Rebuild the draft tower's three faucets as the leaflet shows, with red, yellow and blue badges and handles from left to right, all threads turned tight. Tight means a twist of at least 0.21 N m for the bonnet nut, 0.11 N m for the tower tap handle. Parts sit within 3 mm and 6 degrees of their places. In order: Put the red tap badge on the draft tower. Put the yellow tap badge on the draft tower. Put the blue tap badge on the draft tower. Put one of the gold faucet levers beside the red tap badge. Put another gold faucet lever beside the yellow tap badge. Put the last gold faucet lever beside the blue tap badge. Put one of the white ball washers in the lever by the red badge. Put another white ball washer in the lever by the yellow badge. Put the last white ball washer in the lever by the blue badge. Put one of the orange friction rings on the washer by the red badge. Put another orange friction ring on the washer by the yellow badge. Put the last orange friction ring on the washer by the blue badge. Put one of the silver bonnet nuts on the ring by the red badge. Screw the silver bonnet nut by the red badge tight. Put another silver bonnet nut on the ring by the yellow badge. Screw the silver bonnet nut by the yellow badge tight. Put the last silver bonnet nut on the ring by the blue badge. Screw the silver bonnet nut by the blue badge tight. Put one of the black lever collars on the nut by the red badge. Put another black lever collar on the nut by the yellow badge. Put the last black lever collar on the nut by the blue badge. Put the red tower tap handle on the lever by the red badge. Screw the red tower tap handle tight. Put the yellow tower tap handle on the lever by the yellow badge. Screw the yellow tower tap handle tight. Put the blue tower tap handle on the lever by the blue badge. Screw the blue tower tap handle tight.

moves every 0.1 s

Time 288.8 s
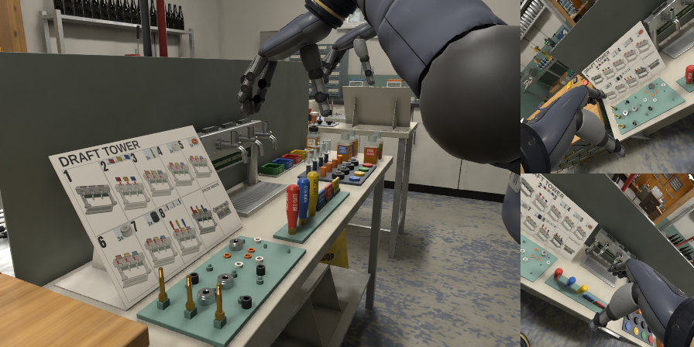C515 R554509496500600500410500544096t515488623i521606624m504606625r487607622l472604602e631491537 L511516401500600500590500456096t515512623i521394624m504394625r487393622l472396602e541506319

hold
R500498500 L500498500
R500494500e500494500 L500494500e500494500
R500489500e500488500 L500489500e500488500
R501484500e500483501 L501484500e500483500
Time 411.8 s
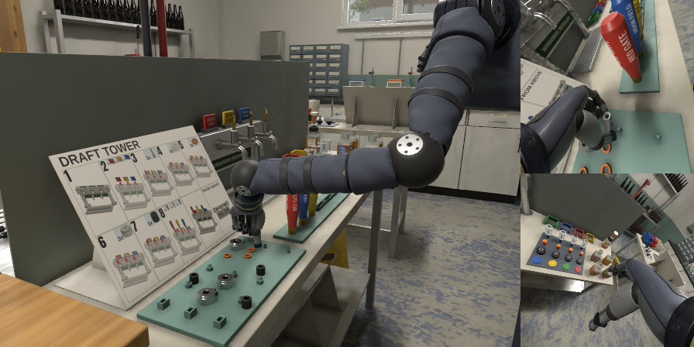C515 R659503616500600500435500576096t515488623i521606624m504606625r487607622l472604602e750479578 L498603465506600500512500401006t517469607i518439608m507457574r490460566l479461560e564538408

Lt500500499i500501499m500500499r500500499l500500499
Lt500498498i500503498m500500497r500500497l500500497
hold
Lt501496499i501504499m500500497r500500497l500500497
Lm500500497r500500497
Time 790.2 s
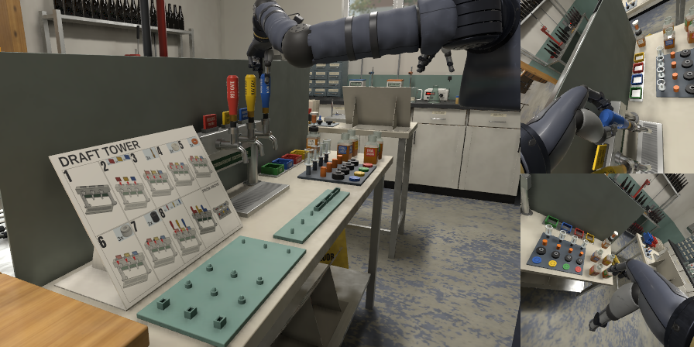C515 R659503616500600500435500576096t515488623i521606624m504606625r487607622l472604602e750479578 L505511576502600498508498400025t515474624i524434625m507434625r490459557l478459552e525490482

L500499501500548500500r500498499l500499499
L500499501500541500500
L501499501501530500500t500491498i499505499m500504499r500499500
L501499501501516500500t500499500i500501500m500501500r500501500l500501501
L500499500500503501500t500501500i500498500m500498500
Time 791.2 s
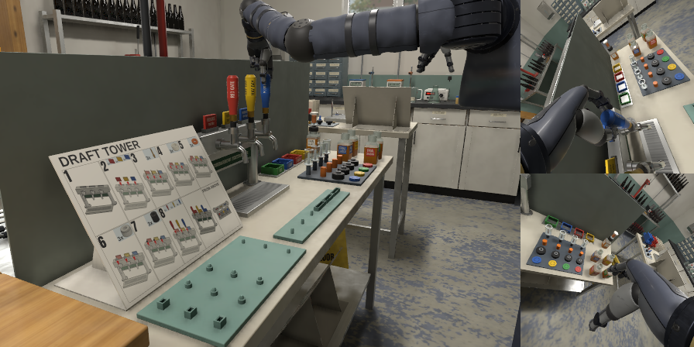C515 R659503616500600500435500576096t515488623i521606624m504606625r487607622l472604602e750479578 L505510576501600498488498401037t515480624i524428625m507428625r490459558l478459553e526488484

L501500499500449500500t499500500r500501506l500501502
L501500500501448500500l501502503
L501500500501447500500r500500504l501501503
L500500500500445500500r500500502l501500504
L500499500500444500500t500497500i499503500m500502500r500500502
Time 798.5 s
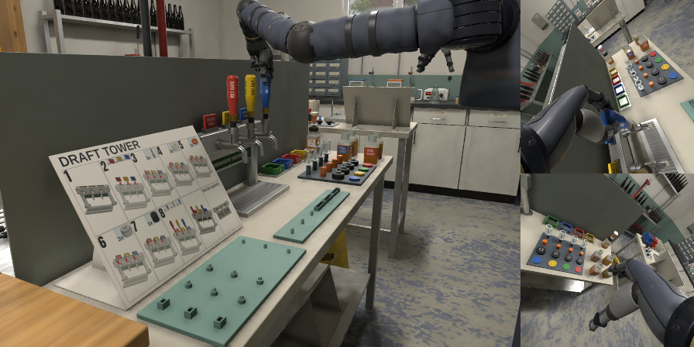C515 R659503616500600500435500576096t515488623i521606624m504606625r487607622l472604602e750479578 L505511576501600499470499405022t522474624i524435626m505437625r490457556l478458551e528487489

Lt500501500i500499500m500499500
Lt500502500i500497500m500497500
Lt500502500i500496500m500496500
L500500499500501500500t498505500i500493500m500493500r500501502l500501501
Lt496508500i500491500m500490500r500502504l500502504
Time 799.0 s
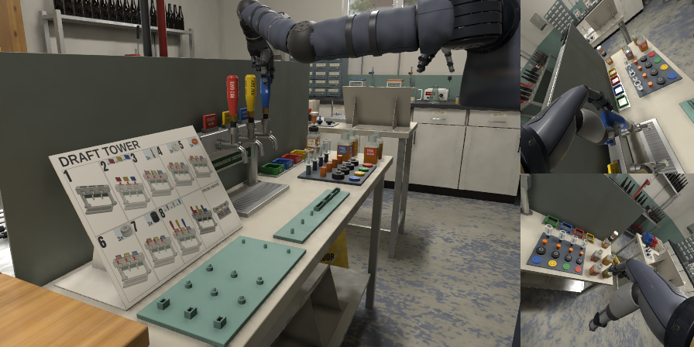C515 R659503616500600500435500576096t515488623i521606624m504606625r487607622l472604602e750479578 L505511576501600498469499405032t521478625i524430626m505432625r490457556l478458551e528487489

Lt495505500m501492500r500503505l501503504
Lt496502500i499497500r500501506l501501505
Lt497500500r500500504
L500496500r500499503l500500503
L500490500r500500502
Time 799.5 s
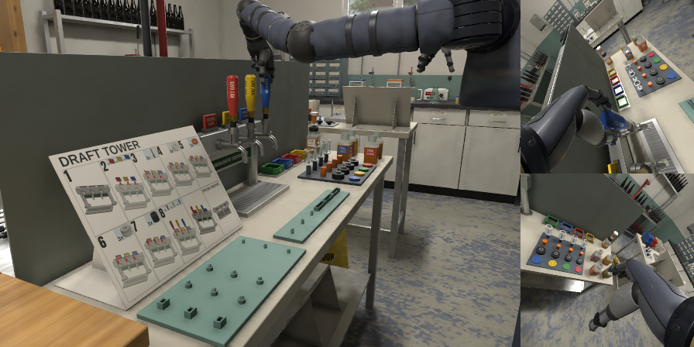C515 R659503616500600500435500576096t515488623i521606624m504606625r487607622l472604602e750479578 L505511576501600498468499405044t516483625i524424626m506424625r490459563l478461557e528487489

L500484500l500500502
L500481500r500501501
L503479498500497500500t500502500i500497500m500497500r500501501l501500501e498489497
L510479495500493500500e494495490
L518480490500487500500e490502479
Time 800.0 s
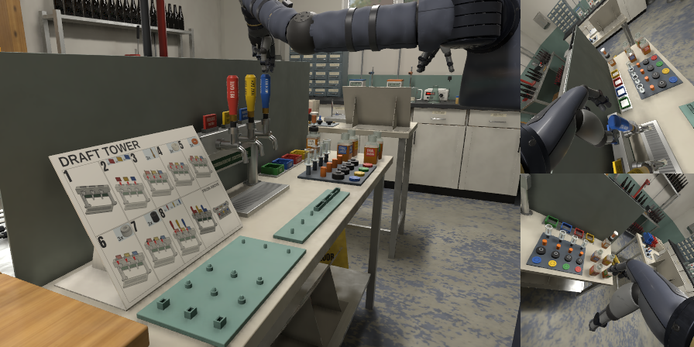C515 R659503616500600500435500576096t515488623i521606624m504606625r487607622l472604602e750479578 L507500575501600499473499404048t515485625i523422626m506422625r490460566l479461560e527482488

L526483486500480500500m500499500
L531485484500475499500
L533488484500472499500
L533491485500473499500
L533494485500475499500
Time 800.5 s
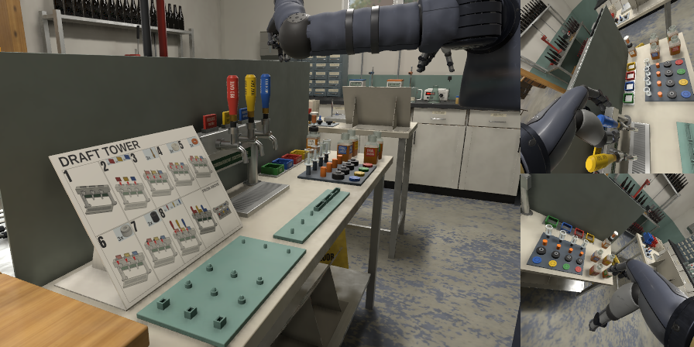C515 R659503616500600500435500576096t515488623i521606624m504606625r487607622l472604602e750479578 L521493568501600499513499401049t515485625i523421626m506421625r490460566l479461560e522485475

L529498487499480499500
L520503490499488500500
L511505494500494500500
L505504498
L501501500
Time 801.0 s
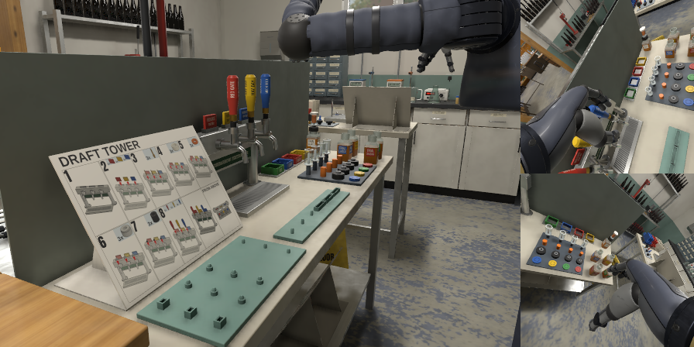C515 R659503616500600500435500576096t515488623i521606624m504606625r487607622l472604602e750479578 L532494563502600500537499407049t515485625i523421626m506421625r490460566l479461560e522486473

hold
hold
hold
hold
L499499499
hold
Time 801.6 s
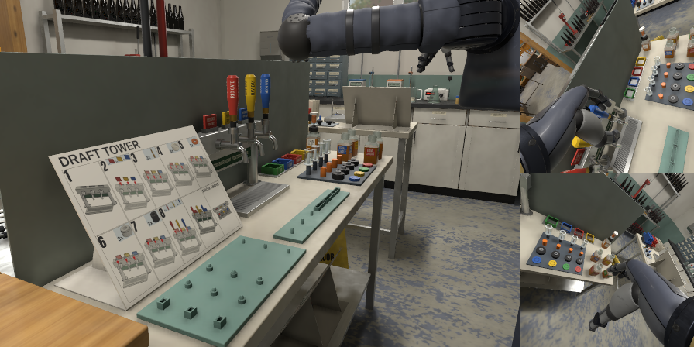C515 R659503616500600500435500576096t515488623i521606624m504606625r487607622l472604602e750479578 L532494563502600500537499407049t515485625i523421626m506421625r490460566l479461560e522486473

hold
hold
hold
hold
hold
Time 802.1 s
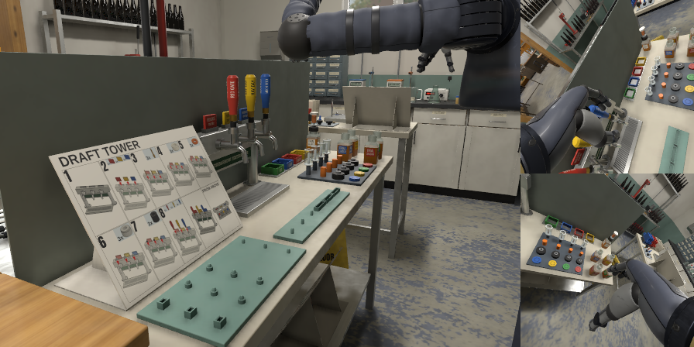C515 R659503616500600500435500576096t515488623i521606624m504606625r487607622l472604602e750479578 L532494563502600500537499407049t515485625i523421626m506421625r490460566l479461560e522486473

hold
hold
hold
hold
hold
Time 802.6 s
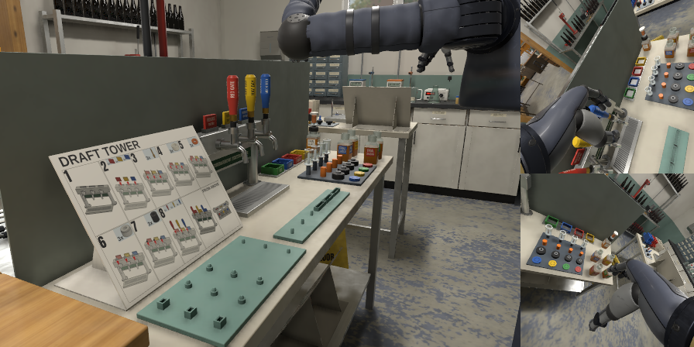C515 R659503616500600500435500576096t515488623i521606624m504606625r487607622l472604602e750479578 L532494563502600500537499407049t515485625i523421626m506421625r490460566l479461560e522486473

done
